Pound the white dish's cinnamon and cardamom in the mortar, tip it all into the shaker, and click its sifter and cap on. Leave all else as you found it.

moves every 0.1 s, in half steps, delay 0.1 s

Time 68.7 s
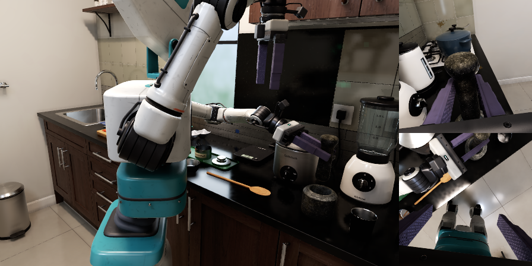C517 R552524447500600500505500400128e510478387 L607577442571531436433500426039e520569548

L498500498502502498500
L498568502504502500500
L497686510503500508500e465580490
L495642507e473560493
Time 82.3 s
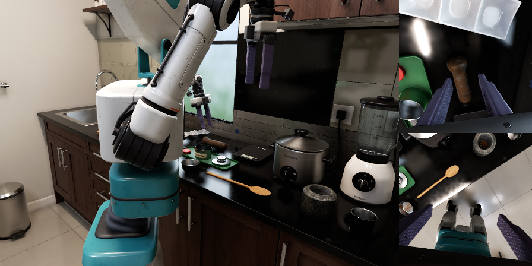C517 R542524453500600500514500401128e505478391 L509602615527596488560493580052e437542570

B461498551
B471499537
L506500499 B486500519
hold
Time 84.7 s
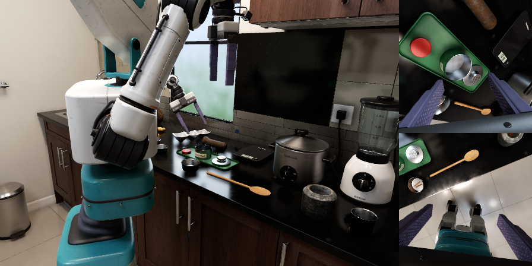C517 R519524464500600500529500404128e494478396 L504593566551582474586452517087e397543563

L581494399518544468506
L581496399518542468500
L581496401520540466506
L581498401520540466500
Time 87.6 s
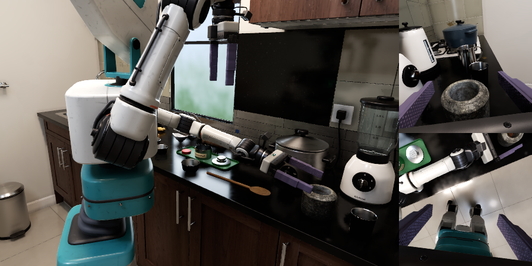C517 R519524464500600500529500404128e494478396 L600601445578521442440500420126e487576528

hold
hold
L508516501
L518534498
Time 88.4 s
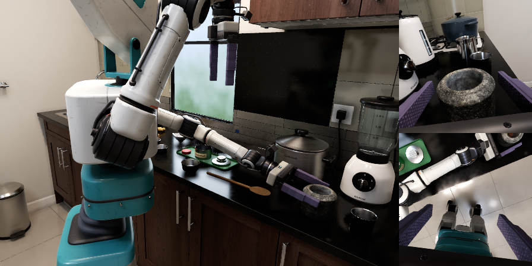C517 R519524464500600500529500404128e494478396 L607613442578521441440500420126e492576520

L513522492
hold
hold
L500500500500500500460
L500500500500500500460
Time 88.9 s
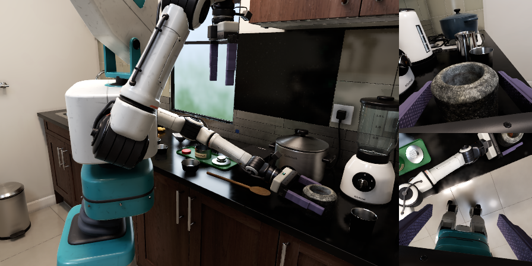C517 R519524464500600500529500404128e494478396 L610617441578521441440500420126e495576513

L500500500500500500460
L500500500500500500460
L500502502500500500460
L500502502500500500490
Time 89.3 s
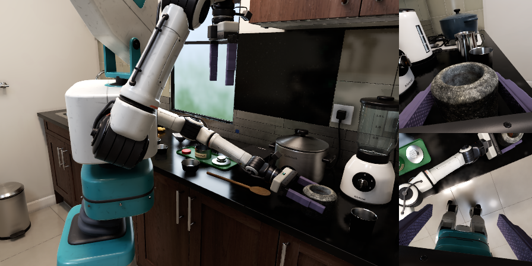C517 R519524464500600500529500404128e494478396 L610617441578521441440500420104e495576513

L500502502500500500490
L500502502500500500490
hold
hold
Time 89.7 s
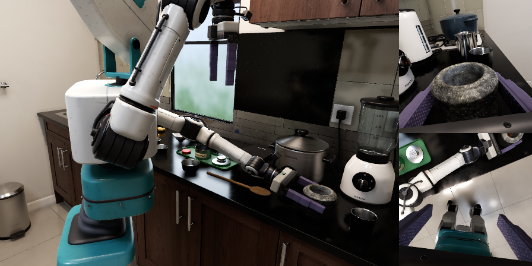C517 R519524464500600500529500404128e494478396 L610617441578521441440500420105e495576513

hold
hold
L500480502
L498460504
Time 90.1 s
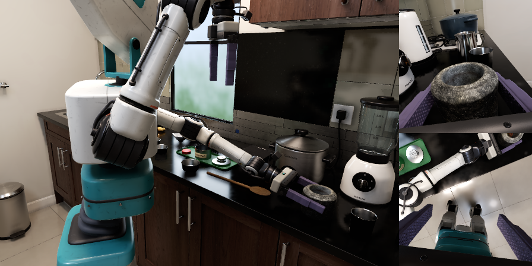C517 R519524464500600500529500404128e494478396 L610617441578521441440500420105e495576513

L491430509498498498500
L480408518499498496500
L454414543498496498500
L437434567498494498500e434528589
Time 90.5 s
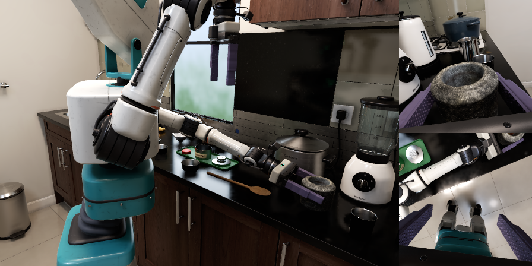C517 R519524464500600500529500404128e494478396 L607608443579522443441500419105e492575521

L428448580499492496500
L426452579499492496500
L424456577498492498500
L426458577496492498500
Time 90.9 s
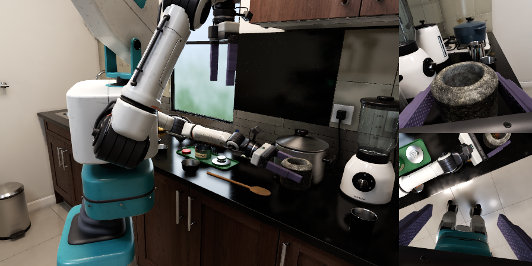C517 R519524464500600500529500404128e494478396 L595599458582523448446500416105e476582539

L426464579494492497500
L424468579492492501500
L424470579483492506500e410476557
L424470579475492509500e404466555
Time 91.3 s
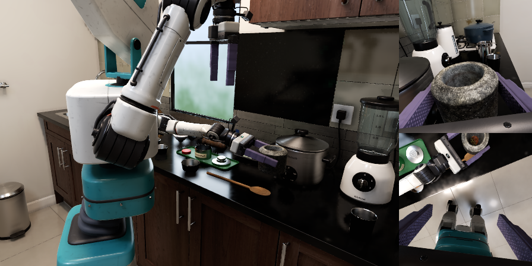C517 R519524464500600500529500404128e494478396 L578594476585522453452498412105e457583552

L424474579472490511500e401458548
L422478579470490510500e400448542
L422482579468490510500e399436536
L423484581466490512500
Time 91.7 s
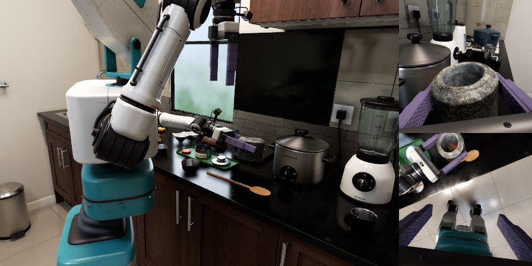C517 R519524464500600500529500404128e494478396 L561590493587522455460479411105e435574563

L424486579466492512500
L425490581468490510500
L425490587467488508500
L423496585467490510500
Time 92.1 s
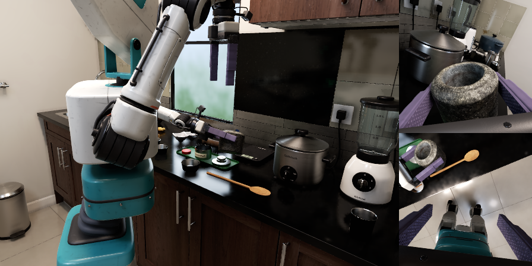C517 R519524464500600500529500404128e494478396 L544589511588520456469455417105e415555567

L423500583467490510500
L423504581467490510500
L425508581467490508500
L428512578467490508500e470466484
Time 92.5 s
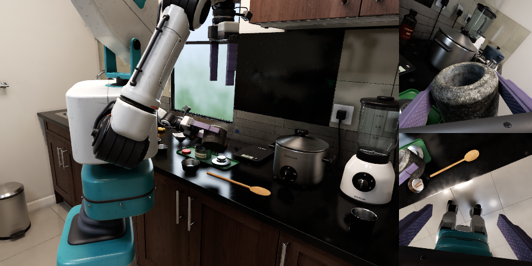C517 R519524464500600500529500404128e494478396 L525591531590516459480432430105e401540564

L444512561473492505500e479482489
L463506542483496504500e493490495
L481498520490498503500e498492498
hold
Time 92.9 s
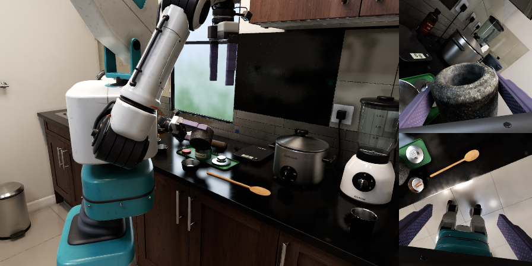C517 R519524465500600500529500404128e494478396 L513595545591513461487420442105e397535562

L498492500
hold
hold
hold
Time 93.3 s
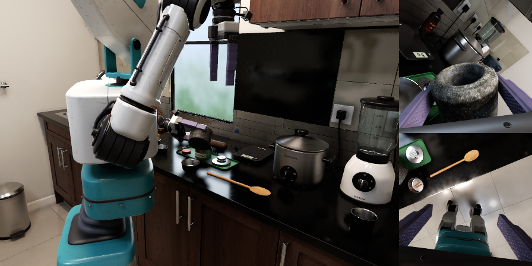C517 R519524464500600500529500404128e494478396 L513595546591513462488419443105e397534562

L500494500488500500500
L502494500473498505500
L502494500459498509500
L502492502448500510500
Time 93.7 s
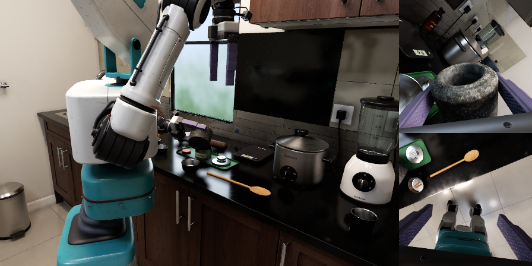C517 R519524464500600500529500404128e494478396 L513595546591511461489413451105e398535562

L501490504444500511500
L503488508444500511500
L503486510446500511500
L503488510448500510500
